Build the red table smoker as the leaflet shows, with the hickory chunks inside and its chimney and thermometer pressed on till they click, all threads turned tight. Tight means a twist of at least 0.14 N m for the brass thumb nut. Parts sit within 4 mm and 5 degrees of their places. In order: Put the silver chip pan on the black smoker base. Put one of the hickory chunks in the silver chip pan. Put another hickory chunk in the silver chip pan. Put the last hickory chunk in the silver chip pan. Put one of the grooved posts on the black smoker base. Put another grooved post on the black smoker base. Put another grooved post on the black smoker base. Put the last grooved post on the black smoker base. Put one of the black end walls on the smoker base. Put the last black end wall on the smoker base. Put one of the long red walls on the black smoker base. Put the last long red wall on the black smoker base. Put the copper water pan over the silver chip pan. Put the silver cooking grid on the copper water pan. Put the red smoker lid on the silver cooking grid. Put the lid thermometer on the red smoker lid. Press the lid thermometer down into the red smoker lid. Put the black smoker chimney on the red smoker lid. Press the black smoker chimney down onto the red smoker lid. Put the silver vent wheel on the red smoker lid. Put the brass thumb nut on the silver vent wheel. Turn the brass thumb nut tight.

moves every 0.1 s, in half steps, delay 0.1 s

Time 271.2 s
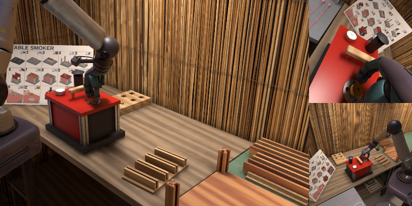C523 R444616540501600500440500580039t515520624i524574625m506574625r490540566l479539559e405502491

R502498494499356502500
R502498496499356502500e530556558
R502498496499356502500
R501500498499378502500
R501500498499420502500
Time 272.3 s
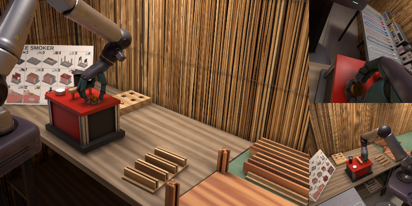C523 R444616539500600500406500467039t515520624i524574625m506574625r490540566l479539559e414516505

Rt500504500i500496500
Rt500504500i500496500m500495500
Ri500496500m500495500
Rt499504500i500496500m500495500
Rt499504500i500496500m500495500
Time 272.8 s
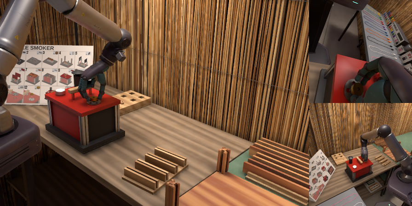C523 R444616539500600500406500467026t516525624i524567625m506567625r490540566l479539559e414516505

Rt500499500i500496500m500495500
Ri500496500m501500500
Rt500499500i500495500m500501500
Ri500495500
Rt500505499i499499499m500497499
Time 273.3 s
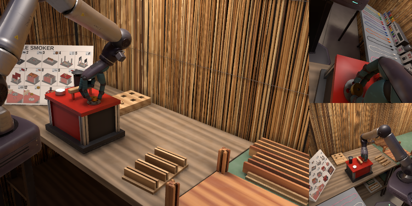C523 R444616539500600500406500467023t515525625i524562626m506564626r490540566l479539559e414516505

Rt500510498i499498498m500494498r500500497l500501498
Rt500508499i499498499m500495499l501500497
R501500498500504500500t500508499i499496499m500496499
R501498498500540500500t500508498i499495499m500495498r500500497l501500498e499494493
R500500500500586500500t500509498m500494498l500500498
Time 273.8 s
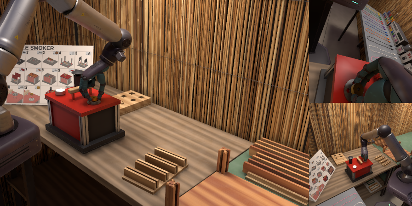C523 R444616539500600500405500469020t515527625i524562625m506563626r491540563l479539557e414516505

R500500500500622500500r500500497l500500498
R500498500500640500500t501509498r499500497l500500498e485454453
R500500500500648500500l500501498
R500500500500650500500r500501497l500501498e457446443
R501500498500650500500t502510498l500501498
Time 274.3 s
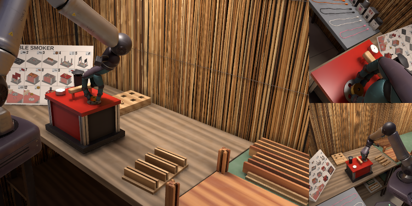C523 R444616540500600500414500551020t515527624i523561625m507562625r490540559l479540553e412509498

R503500499500648500500
R503500497500648500500t502512497m499494498r499501499l500501499e434450436
R503500497501648498500t501514496i499495498m499494497l500501499
R502500494501650498500t501515496r499501499
R502500494501648498500m500494497r500501499l500501499
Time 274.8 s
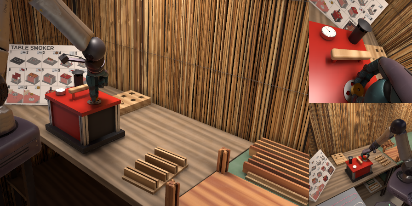C523 R445616540500600500501500600019t515527624i523560625m506562625r490541557l478541551e400498486

R501500492500636500500
R500500494500620500500r500502499
R502498494501610498500e502494486
R503498497499616497500
R504498495499628497500e494516534
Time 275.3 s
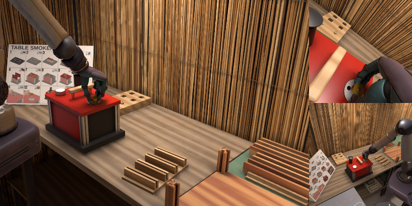C523 R445616540499600501579500562019t515527624i523561625m506562625r490543556l478542551e392494478

R502498496498640499500t502511497i500496499
R498500495499646502500t502513497i500495499
R496500494499648502500m499493498
R496500494499644502500e521550580
R495500496497606501500m499492497
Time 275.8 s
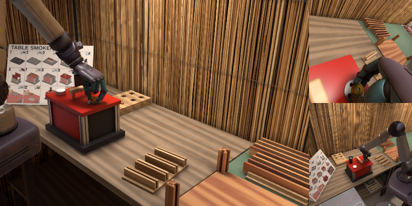C523 R445616539500600501595500469019t515527624i524561625m506563625r490543556l478542551e392499488

R497500497497562501500
hold
hold
hold
hold
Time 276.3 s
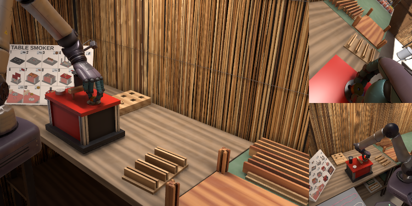C523 R445616539500600500577500436019t515528624i524561625m506563625r490543556l478542551e395504495

Rt501507498i499497499m500496498
Rt500501500i500499500m500499500
Rt500498500i500502500m500502500
Rt500496500i500504500m500504500
Rt500491500i500512500m500510500r500499502l500499501
Rt500493500i500512500m500510500r500498504l500498504
Rt500497500i499508500m500506500r500496505l501497504
Ri499502500r500498506l501498505
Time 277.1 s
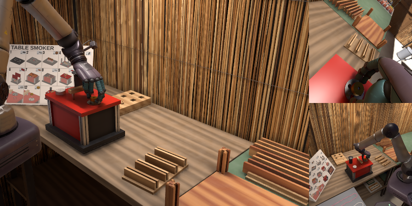C523 R445616539500600500577500437039t515519624i524573626m506573625r490542558l478540553e395504496

Rm501499500r500500504l501500503
Ri500499500r500501503l500500503
R502498496500480500500r500500502l500500503
R501498498500438500500r500500502l500500502
R501498498500396500500r500500502l501500502
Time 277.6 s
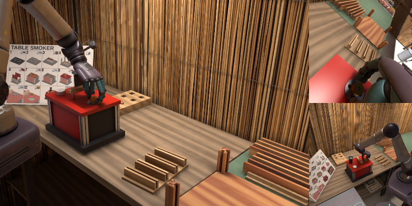C523 R445616539500600500581500441038t515520624i524574626m507573625r490540564l478539558e395504495

R501498498500370500500
R501498498500360500500
R498498499500356500500
R494500498502370501500
R493500495502400501500e506482459
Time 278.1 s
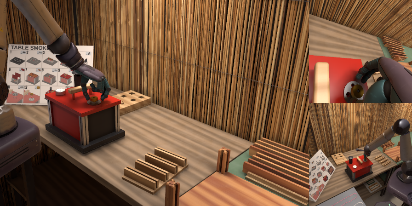C523 R446616540500600500597500525038t515520624i524574626m507573625r490541566l479539560e396496481

R493500495500430500500e500490478
R497500497500450500500e498494490
R499500497500458500500
R500500496499460502500e513498490
R500500496499460502500e542494478
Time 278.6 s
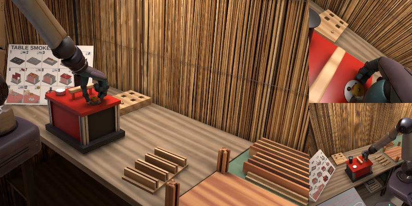C523 R445616540500600500575500566038t515520624i524574626m507573625r490541566l479539560e396494476

R500498496500460500500
R502498496502460501500e583494457
R502496496502458501500
R501496498502458501500
R501496498500456500500
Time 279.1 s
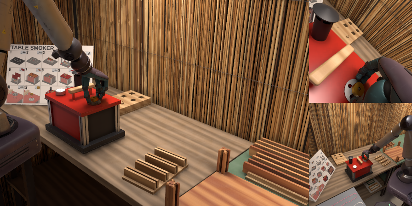C523 R445617539500600499553501585038t515520624i524574626m507573625r490541566l479539560e408493470

R501496498501456498500
R501496498500456500500
R501496498502444501500
R500496500502418501500e602532452
R500496500502390501500
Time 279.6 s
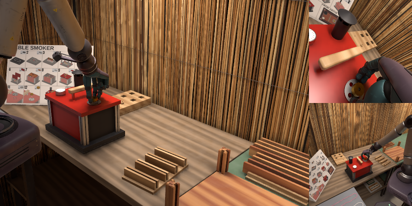C523 R444617540500600499522501598038t515520624i524574626m507573625r490541566l479539560e424495461

R501496498502370501500
R501496498502360501500
R502498494502358501500
R500500494501356503500
R500500494499356502500
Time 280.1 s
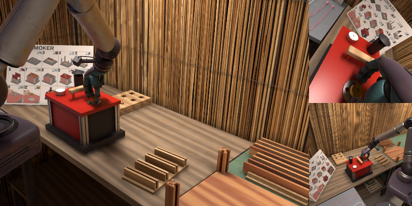C523 R444616540501600500437500577038t515520624i524574626m507573625r490541566l479539560e444505456

R500502494499356502500e552574578
R500500496498356499500
R500500496498374499500
R499500497497414501500
hold
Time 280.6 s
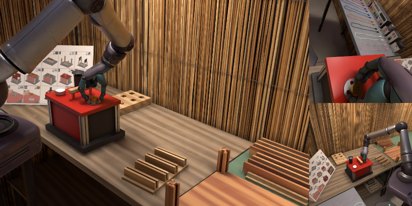C523 R445616539500600501400500493038t515520624i524574626m507573625r490541566l479539560e455519469

hold
hold
hold
Rt500503500i500496500m500496500
Rt500505500i500495500m500495500
Ri500495500m500495500
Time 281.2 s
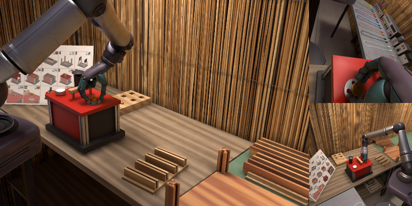C523 R444616539499600500402499480037t515521624i524573626m507572625r490541566l479539560e456522473

Rt500504500i500494500m500495500
Rt500504500i500495500m500495500
Rt500504500i500494500m500495500
Rt500499500i500494500m500495500
Ri500494500m500499500
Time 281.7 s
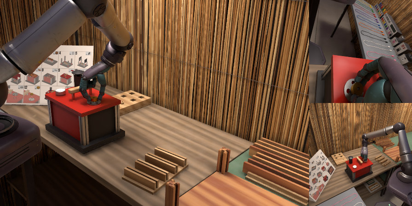C523 R444616539499600500402499480023t515526624i524564626m507564626r490541566l479539560e456522473

Rt500505499i500498499m500498499
Rt501513497i499497498m499496498r500500498l500500498
R501500498501502498500t501514497r500500497
R498498499501536498500t501511497l501500497
R498498499501580498500i499495499m500495498r500500497
R498498499500616500500i499494499r500500497l501501497
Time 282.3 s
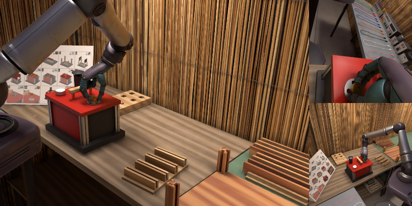C523 R444616539500600500401500484020t515528624i524563625m506563625r490541563l479539558e455521473

R498498499502634501500t500510498
R500498500502642501500i499495498r500500497l500500498
R500498500502644501500l500500498
R503498499500644500500t502512497r500501497l500500498
R503500499500644500500
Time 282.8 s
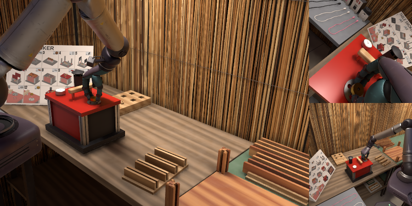C523 R444616540500600500425500567020t514527624i524561625m506563625r490540559l479540554e448509459

R503500497501638498500t503514497m500494498r500501498l500501498
R503500497501632498500t503515497i499495499
R502500496501616498500t503515496m500493497r499501498
R501498498501594498500i499494498l500501499
R501498498501574498500r500501499
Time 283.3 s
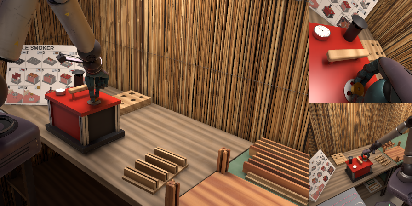C523 R445616540499600499510501599020t514528624i524562625m507563625r490542557l478541552e430497458

R501498498501562498500
R501498498501558498500e403488551
R501498498501558498500
R503498499501560498500e433498535
R503498499501562498500
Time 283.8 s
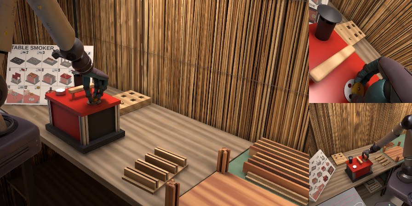C523 R445616540500600500555500584020t515528624i524562625m507563625r490542556l478542551e410493468

R501498498500564500500t503513497i499494499m499493498r499501500
R500498496500568500500t503510498i499496499m499495498
R500498496500588500500t503511497i499495499m499494498
R500500496500612500500t502510498i499495499m500495498
R500500496499630502500t502511497
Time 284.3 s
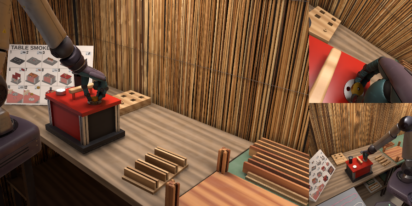C523 R445616540500600500587500550020t515527624i524562625m506563625r490543556l478542551e405494474

R498500495499640502500t502513497i499495498m500494498
R496500494499644502500t502515496i499494498
R496500494499640502500m500493497
R496500494497604501500
R497500497498560499500
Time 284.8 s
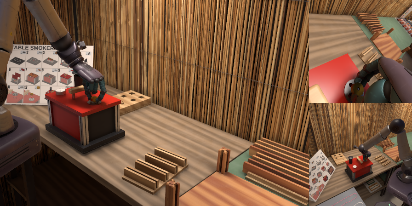C523 R445616539500600501591500459020t515528624i524562625m506563625r490543556l478542551e406501488

hold
R499498497500508500500t501512497i499494498m499494498
Rt501510498i499495499m499495498
hold
hold
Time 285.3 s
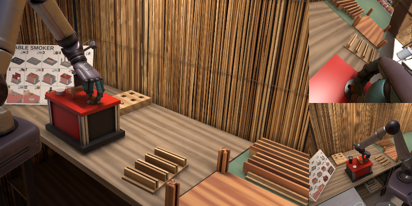C523 R445616539500600500577500437020t515527624i524562626m506563625r490543556l478542551e407504492

Rt501506499i500497499m500497499
Rt500501500i500500499m500499500
R502500496t500498500i500502500m500502500
Rt500496500i500504500m500504500
Rt500491500i500511500m500510500r500499502l500499501
Rt500493500i500511500m500509500r500498503l500499504
Rt500497500i500507500m500506500r500498507l500499503
Ri500501500r500500505l501499505
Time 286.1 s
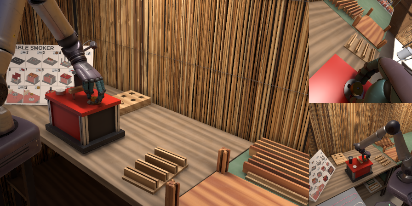C523 R445616539500600500577500437037t515520625i524572626m506572626r490542558l478541552e407504492

R501498498r500499503
Rr500500502l500500503
R501498498500478500500r500500502l500500502
R501498498500436500500r500500502
R501498498500394500500r500500502
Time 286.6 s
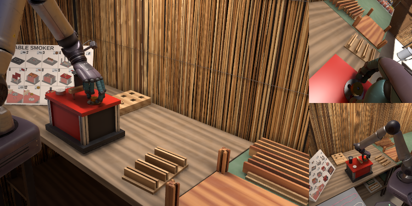C523 R445616539500600500579500438039t515520625i524574626m506574626r490541564l478540558e407503492

R501498498500366500500l501500501
R501498498500356500500r500499501
R498498499500352500500
R494500498500362500500l500499501
R493500495500384500500
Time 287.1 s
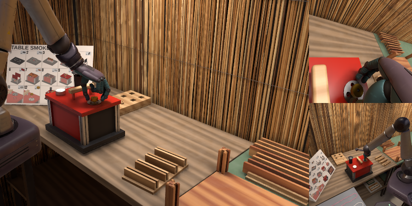C523 R446616540500600500598500518039t515520625i524574626m506574626r490540566l479540559e406496478

R493500495502406501500
R495498496502420501500
R498500495499428502500
R499500493499432502500
R499500493499436502500
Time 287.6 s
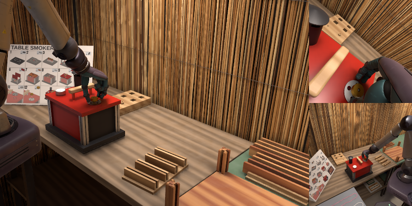C523 R445616540500600500564500577039t515520625i524574626m506574626r490540566l478539560e408493470

R502498496500436500500
R501494498502436501500
R500494500503424499500
R500496500502400501500
R501496498502376501500
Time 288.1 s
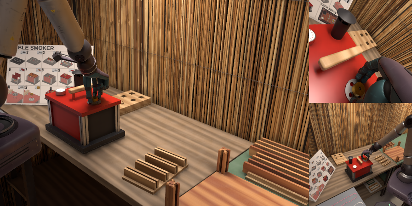C523 R444617540500600499523501597039t515520625i524574626m506574626r490540566l478539560e425495460

R503496497502360501500
R502498494502354501500
R503500493500352500500
R503500493500350500500
R502500494500350500500
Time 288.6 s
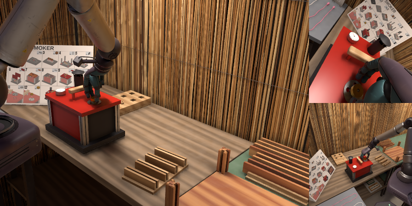C523 R444616540500600500435500576039t515520625i524574626m506574626r490540566l478539560e445506458

R500500496499350502500
R500502496497352501500
R499502497498352499500
R499500497498350499500
R498500499498350499500
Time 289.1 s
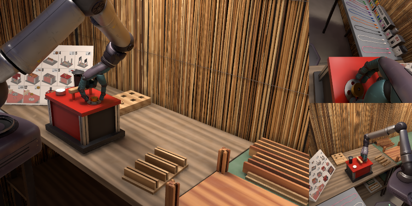C523 R445616539500600501401500483039t515520625i524574626m506574626r490540566l478539560e456521472

R498500499498350499500
R497498501498372499500
R496498500496414498500
R496498500
hold
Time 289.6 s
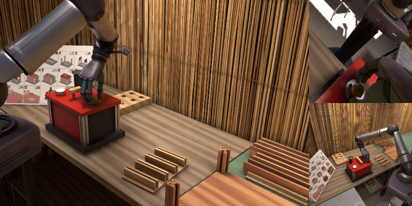C523 R445616539500600501455500411039t515520625i524574626m506574626r490540566l478539560e452526486

hold
hold
Rt500505500i500494500m500495500
Rt500506500m500494500
Ri500494500m500494500
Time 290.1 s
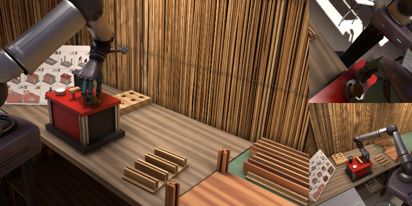C523 R445616539500600500461500408037t515521625i524572626m506573626r490540566l478539560e451527487

Rt500505500i500494500m500494500
Rt500500499i500494500m500494500
Ri500494500m500494500
Rt500499500i500494500m500494500
Ri500499499m500494499
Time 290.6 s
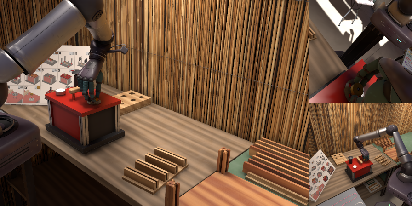C523 R445616539500600500461500408023t515525624i524563626m506563626r490540566l478539560e451527487

Rt500503500i499497499m500498499
Rt501510498i499496498m500498498r500501498l501501498
R501500498502504501500t501512497i499495499m500497498r500500497
R499500497502540501500l501501497
R499498497502582501500i499493499m500494498r500500497
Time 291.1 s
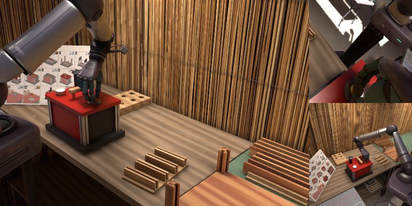C523 R445616539500600500461500408020t515526624i524561625m506561625r490540564l479540558e451527487

R499498497500616500500i499493498r500500497l500500498
R498498499500634500500t502510498l500500498
R500500500500640500500t502512498r500500497l500500498
R500498500502642501500t503514497i498493498m499494497l500501498
R500498500501642503500t503515496m499493497r500501497l500501498
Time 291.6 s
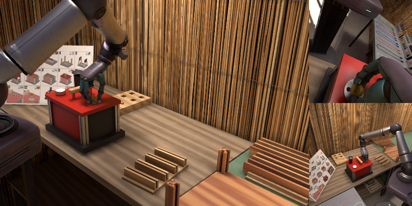C523 R444617539501600500410501457020t514525624i524560625m506561625r490540560l479540555e455524478

R500498500501642503500l500501498
R501500498502644501500r500501498l500501498
R501500498500644500500i499492497r500501498l500501498
R501500498500644500500
R501500498500642500500
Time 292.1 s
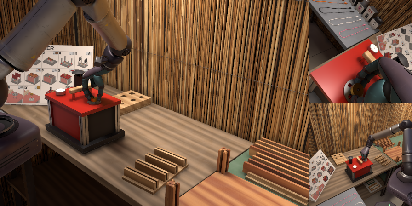C523 R444617540500600500414500552019t514526624i524561626m506560625r490541557l478542552e451512461

R502500496501642498500r500502499
R502500496501640498500
R502498494501626498500
R500500494501606498500
R500500494501588498500t504515497m500494498
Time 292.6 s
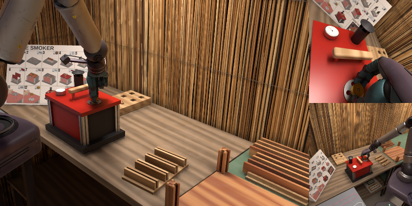C523 R445617540499600499494501600019t514526624i524560625m506560625r490543556l478542551e435499456

R500500496501580498500
R500500496501574498500e393478555
R499498497501572498500e398484553
R500498496501570498500
R500498496501574498500
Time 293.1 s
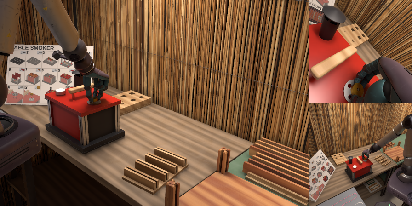C523 R445617540499600500549500587019t515526624i524561625m506560625r490543556l478542551e415493466

R500500496498594499500e473504534
R500500496498616499500
R496500494497632501500
R494500493497638501500
R494500493497640501500
